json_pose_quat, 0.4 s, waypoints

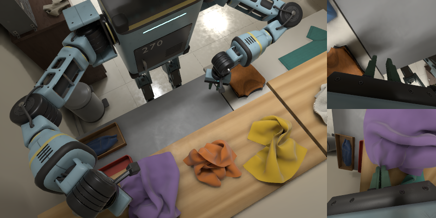R 536 -383 418, -1 -1 -100, 91 41 -1, 2. L 283 171 131, 0 0 -100, -65 -76 0, 26. Base. Camera 610 -234 1045, -35 13 -93, 47 88 -6
{"right": {"position": [0.536, -0.383, 0.418], "rotation": [0.000, -0.543, -0.840, 0.004], "gripper": 0.002}, "left": {"position": [0.283, 0.171, 0.131], "rotation": [0.001, -0.938, 0.346, -0.001], "gripper": 0.026}, "base": [0.000, 0.000, 0.000]}

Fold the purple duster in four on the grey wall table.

{"right": {"position": [0.531, -0.381, 0.436], "rotation": [0.001, -0.563, -0.826, 0.005], "gripper": 0.003}, "left": {"rotation": [0.001, -0.938, 0.346, 0.000]}}
